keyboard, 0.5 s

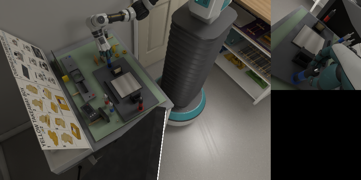R -188 1002 888, 0 100 0, 52 0 -85, 22, tips 15 28 125, 24 65 125, 7 65 125, -10 40 66, -21 39 59. Base. Camera 1948, -1 85 53, 100 1 0

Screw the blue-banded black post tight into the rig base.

> q5 x18 thumb 2 11 -4 index -1 -3 -2 middle -1 -3 -2 ring 0 0 -3 little 1 0 -4
